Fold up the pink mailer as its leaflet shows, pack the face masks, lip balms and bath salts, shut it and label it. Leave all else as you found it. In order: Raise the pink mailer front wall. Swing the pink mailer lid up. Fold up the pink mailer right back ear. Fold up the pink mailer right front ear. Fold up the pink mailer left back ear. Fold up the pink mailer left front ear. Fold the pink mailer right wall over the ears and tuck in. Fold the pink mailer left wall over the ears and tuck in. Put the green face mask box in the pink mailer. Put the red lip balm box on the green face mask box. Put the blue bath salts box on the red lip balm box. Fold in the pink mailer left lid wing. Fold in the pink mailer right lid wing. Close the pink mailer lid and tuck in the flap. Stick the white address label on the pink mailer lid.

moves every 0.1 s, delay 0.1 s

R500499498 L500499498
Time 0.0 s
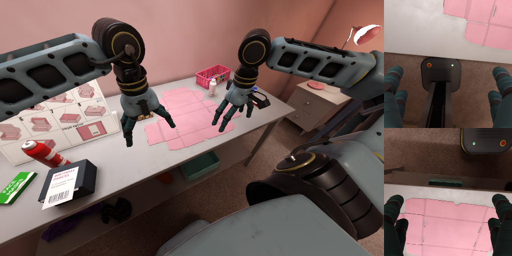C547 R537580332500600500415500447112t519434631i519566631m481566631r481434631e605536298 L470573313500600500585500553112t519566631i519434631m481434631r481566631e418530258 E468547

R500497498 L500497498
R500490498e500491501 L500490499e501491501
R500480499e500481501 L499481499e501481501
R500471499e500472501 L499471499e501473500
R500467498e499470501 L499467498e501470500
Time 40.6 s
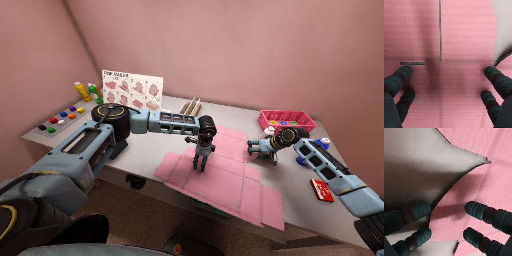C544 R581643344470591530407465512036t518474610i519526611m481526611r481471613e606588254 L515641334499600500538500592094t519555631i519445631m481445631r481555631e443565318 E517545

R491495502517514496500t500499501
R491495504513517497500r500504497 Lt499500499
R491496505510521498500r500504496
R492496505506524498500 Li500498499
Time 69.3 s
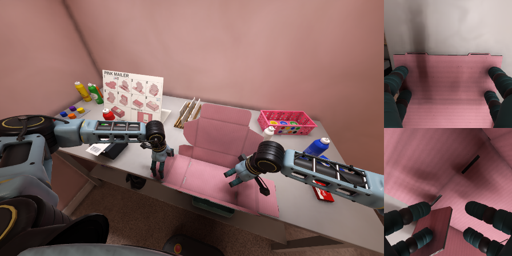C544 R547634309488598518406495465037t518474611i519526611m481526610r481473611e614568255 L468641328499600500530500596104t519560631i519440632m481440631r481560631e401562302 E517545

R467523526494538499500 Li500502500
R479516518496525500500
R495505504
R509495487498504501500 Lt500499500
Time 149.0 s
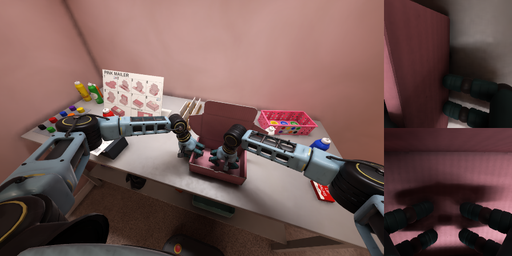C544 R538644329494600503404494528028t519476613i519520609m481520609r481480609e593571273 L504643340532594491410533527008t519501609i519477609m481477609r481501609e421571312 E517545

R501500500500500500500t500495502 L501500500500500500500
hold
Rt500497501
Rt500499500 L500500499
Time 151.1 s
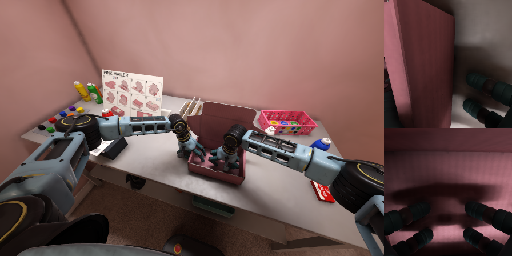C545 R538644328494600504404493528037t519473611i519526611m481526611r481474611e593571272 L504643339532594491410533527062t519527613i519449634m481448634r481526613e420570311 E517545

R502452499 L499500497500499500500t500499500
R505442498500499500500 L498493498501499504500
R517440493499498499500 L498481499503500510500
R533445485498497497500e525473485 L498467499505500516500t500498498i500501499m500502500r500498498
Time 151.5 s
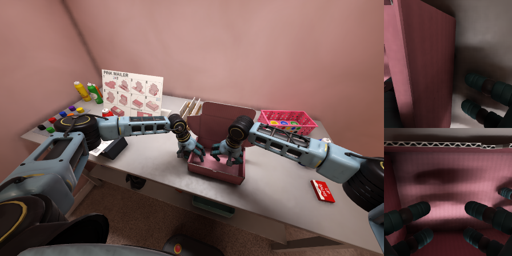C545 R539630328493600506404491528037t519473611i519526611m481526611r481474611e596566271 L503643339531595491409532526059t519526613i519451634m481450633r481524612e420570311 E517545

R551455477497495496500e535476474 L498453499506500522500t500499500i500503499m500503500r500499500
R564464470496494495500e539479467 L492446499507501524500t500505502i500493498m500494498r500506503
R571471466496494495500e541482460 L478445499506503520500i500504497m500504497
R567476467496495495500 L463446499504505514500i500507493m500505498
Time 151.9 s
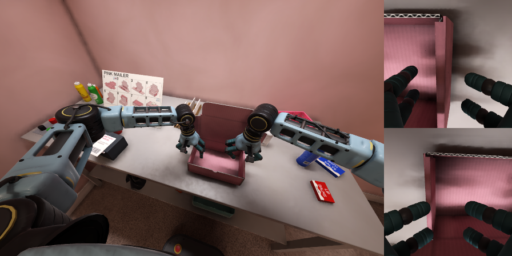C545 R553617322496600504403495523037t519473611i519526611m481526611r481474611e606559265 L502630339511599497405511528061t519527613i519450632m481449633r481526613e424563314 E517545

R548483476496496496500 L451447498503507508500m500508497
L450453498501507505500i500516484m500512487
L463468498i500505491m500515483
R503499498499500499500 L479482499i500504492m500507489
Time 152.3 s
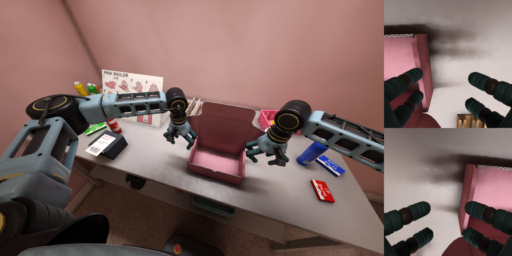C544 R568611315499600501402499519037t519473611i519526611m481526611r481474611e615555254 L488614339501600501406501534050t519530614i519464622m481460626r481530614e417555312 E517545

Li500504494m500504493
Lt500496499i500505499m500503500r500495498
Lt500500499i500501499m500499500r500501500
Lt500501500i500502498m500503497r500501500
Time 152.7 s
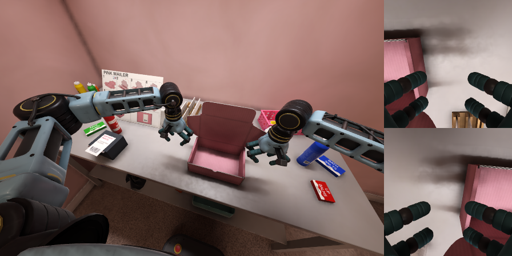C545 R568611314500600500402500519037t519473611i519526611m481526611r481474611e615555254 L485611339500600500407500536044t519529614i519468616m481468617r481528614e413554310 E517545

L499500499m500502497
hold
R500500498 L499500499
hold
hold
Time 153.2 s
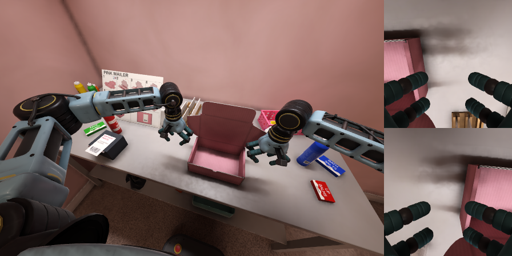C545 R568611314500600500402500519037t519473611i519526611m481526611r481474611e615555254 L485611339500600500407500536044t519530614i519470614m481470615r481530614e414554310 E517545

L499499498
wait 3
Lt500501501i500499501m500499501r500501501
Lt500506507i500493507m500493507r500507507
Lt500518514i500481514m500481514r500519514
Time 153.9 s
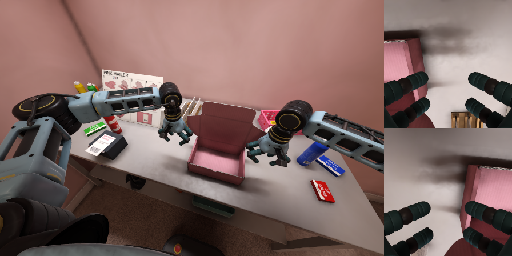C545 R568611314500600500402500519037t519473611i519526611m481526611r481474611e615555254 L484611339500600500407500536045t519531614i519470614m481470615r481530614e413553310 E517545

Lt500526516i500475516m500475516r500525516
Lt500525510i500472511m500473511r500528511
Li500483505m500483505r500517505
Lt500510500i500488501m500488501r500512501
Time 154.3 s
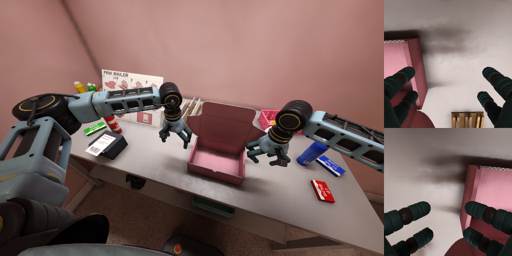C545 R568611314500600500402500519037t519473611i519526611m481526611r481474611e615555254 L484611339500600500407500536094t519556631i519446631m481446631r481554630e413554310 E517545

hold
Lm500497499
R498499493 L493500501t500491500i500508500m500508500r500491500
R493499477 L472500508t500488500i500512500m500512500r500488500
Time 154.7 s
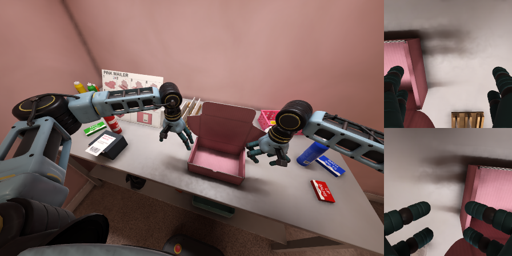C545 R568611314500600500402500519037t519473611i519526611m481526611r481474611e615555254 L484611339500600500407500536112t519566631i519434632m481434632r481566631e413554310 E517545

R487499459 L449500515t500489499
R482499445 L432499520t500490499i500509499m500510499r500490499
R482499444 L431499519t500496500i500508499m500504499r500497499
R487500459 L450499513t500496500i500503499m500503499r500496499
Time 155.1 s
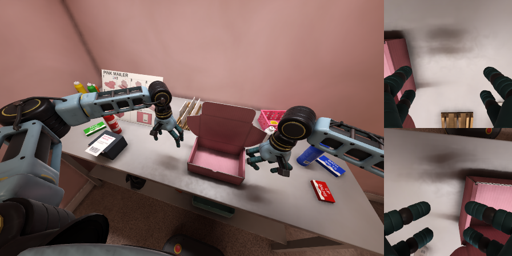C545 R565611305500600500402500519037t519473611i519526611m481526611r481474611e618555249 L473611342500600500407501536090t519553631i519446632m481446632r481553632e405554305 E517545

R494500477 Lt500499500m500500499r500499500
L490500503t500492500i500508501m500510501r500490501
Lt500498500i500504500m500504500r500496500
R500500498 Li500501500m500502500r500499500
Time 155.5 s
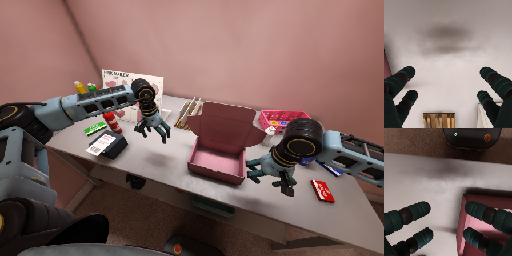C544 R563611296500600500402500519037t519473611i519526611m481526611r481474611e621556245 L461611346501600500407501536081t519548631i519451631m481450631r481549631e400555300 E517545

Lt500503500
Lm500498500
Lt500501500i500499500
L501499499
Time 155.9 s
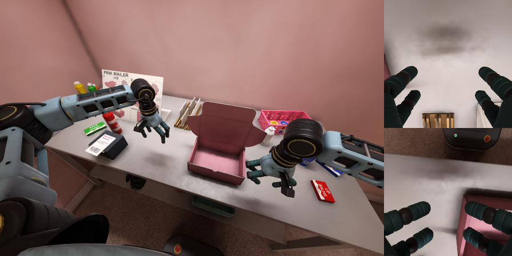C545 R563611295500600500402500519037t519473611i519526611m481526611r481474611e621556245 L460611346500600500407500536080t519548631i519452631m481452631r481548631e399555300 E517545

hold
L501498498
hold
hold
hold
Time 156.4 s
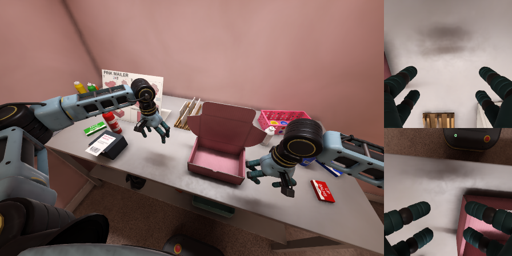C545 R562611295500600500402500519037t519473611i519526611m481526611r481474611e621556245 L461611346500600500407500536080t519548631i519452631m481452631r481548631e399555300 E517545

hold
B503505500
B509516500
B516530501
L496503503 B523541501
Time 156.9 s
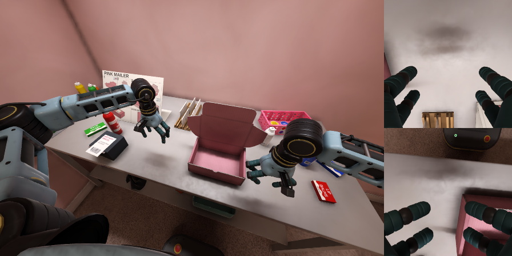C544 R562611296500600500402500519037t519473611i519526611m481526611r481474611e619556247 L460610347500600500407500536080t519548631i519452631m481452631r481548631e398555302 E517545

B527549501
B529551501
B527549501
B523541501
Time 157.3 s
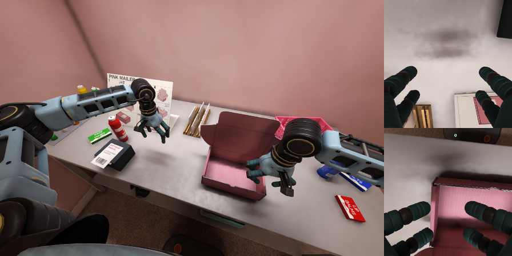C545 R563611295500600500402500519037t519473611i519526611m481526611r481474611e621556245 L461611346500600499407500536080t519548631i519452631m481452631r481548631e400555300 E517545

B517529500
B509515500
hold
hold
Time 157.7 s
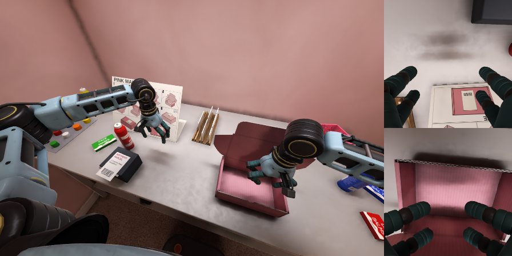C545 R563611294501600500402501519037t519473611i519526611m481526611r481474611e622556243 L462611345501600499407501536080t519548631i519452631m481452631r481548631e401554299 E517545

hold
hold
hold
hold
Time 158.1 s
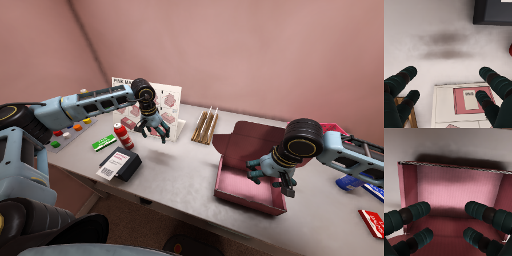C544 R562611295500600500402500519037t519473611i519526611m481526611r481474611e620556246 L460611346500600500407500536080t519548631i519452631m481452631r481548631e399555301 E517545

hold
hold
L480497486500503500500t500501500i500499500m500499500r500501500
L459497474500505500500
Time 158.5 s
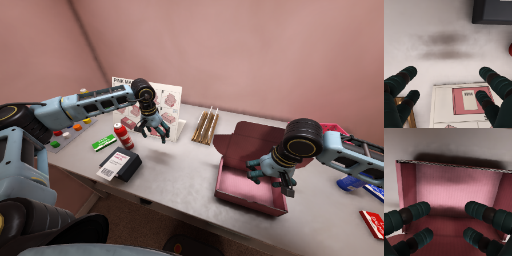C545 R562611295500600500402500519037t519473611i519526611m481526611r481474611e621556245 L461611346500600500407500536080t519548631i519452631m481452631r481548631e399555300 E517545

L440495463500508500500
L432495458500509500500
L429496460500510500500
L427498467500510501500
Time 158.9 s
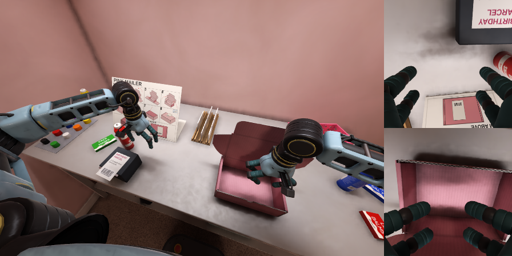C545 R563611295500600500402500519037t519473611i519526611m481526611r481474611e621556245 L446610338501600500409500542081t519549631i519451631m481451631r481548631e388555287 E517545

L425502481499510501500
L423506495499510501500
L424510509499510501500
L425513520500509501500
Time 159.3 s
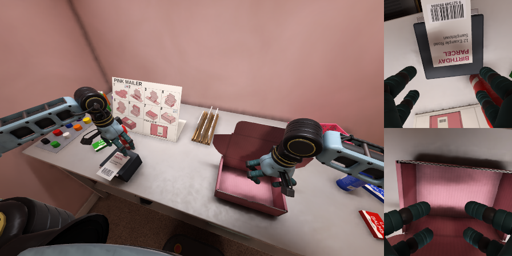C544 R563611295500600500402500519037t519473611i519526611m481526611r481474611e621556246 L424610331501600500414500551081t519549631i519451631m481451631r481548631e380555268 E517545

L427514530500509501500
L431515537500509501500
L436516545501510501500
L441517551501510501500
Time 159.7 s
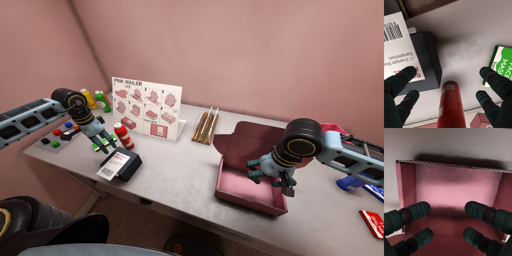C544 R563611295500600500402500519037t519473611i519526611m481526611r481474611e621556246 L402614339501600499419501559081t519549631i519451631m481451631r481548631e380555266 E517545

L446517557501510501500
L452517557501509502500
L467512543
L482507525
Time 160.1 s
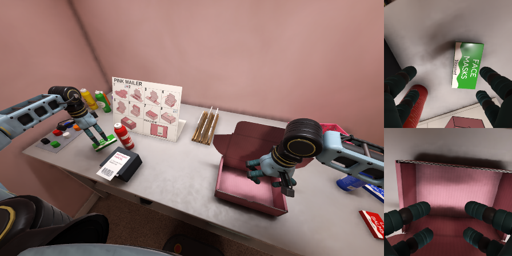C545 R563611295500600500402500519037t519473611i519526611m481526611r481474611e621556245 L384620355502600499426502567082t519549631i519451631m481451631r481548631e385557280 E517545

hold
hold
hold
L500499500
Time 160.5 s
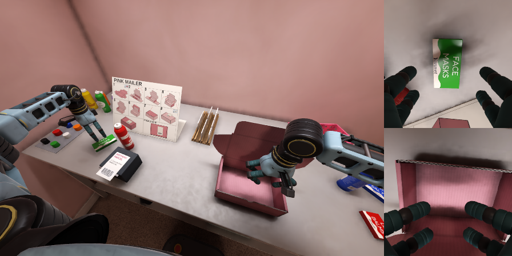C545 R563611295500600500402500519037t519473611i519526611m481526611r481474611e621556245 L379622362500600499428501569082t519549631i519451631m481451631r481548631e388558286 E517545

L500499500501500500500
hold
hold
L502515498500501500500
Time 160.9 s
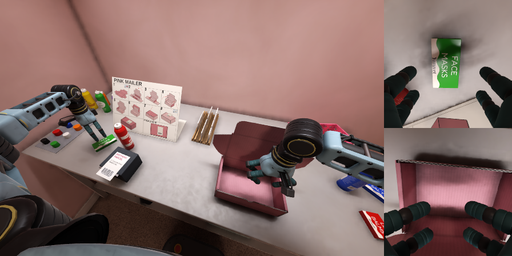C545 R563611295500600500402500519037t519473611i519526611m481526611r481474611e621556245 L379622362500600500428500569082t519549631i519451631m481451631r481548631e388558286 E517545

L502531498500502500500
L502544498500503500500
L501546498
L501539498
